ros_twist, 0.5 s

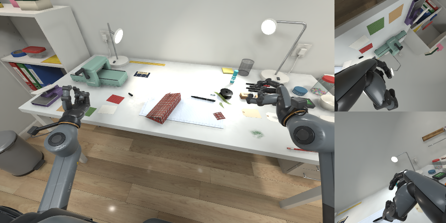R 580 -199 229, 59 72 -36, 80 -55 23, 17, tips 17 22 108, 26 66 109, 6 44 74, -13 40 67. L 482 460 224, 64 16 75, -73 -20 66, 17, tips 17 -22 108, 26 -66 109, 6 -43 75, -13 -41 66. Camera 129 17 524, 69 15 -71, 21 -98 0

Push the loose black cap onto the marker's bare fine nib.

right_twist: {linear: {x: 0.075, y: 0.035, z: -0.056}, angular: {x: -0.34, y: 0.26, z: 0.03}}
right_gripper: {position: 0.013}
right_thumb: {thumb_x: 0.000, thumb_y: 0.002, thumb_z: 0.000}
right_index: {index_x: 0.000, index_y: 0.001, index_z: -0.001}
right_middle: {middle_x: 0.000, middle_y: 0.000, middle_z: 0.000}
right_ring: {ring_x: 0.000, ring_y: 0.000, ring_z: -0.001}
left_twist: {linear: {x: 0.123, y: 0.018, z: -0.052}, angular: {x: -1.06, y: -0.20, z: 0.12}}
left_gripper: {position: 0.014}
left_thumb: {thumb_x: 0.000, thumb_y: -0.002, thumb_z: 0.000}
left_index: {index_x: 0.000, index_y: -0.001, index_z: -0.001}
left_middle: {middle_x: 0.000, middle_y: -0.002, middle_z: 0.000}
left_ring: {ring_x: 0.000, ring_y: 0.000, ring_z: 0.000}
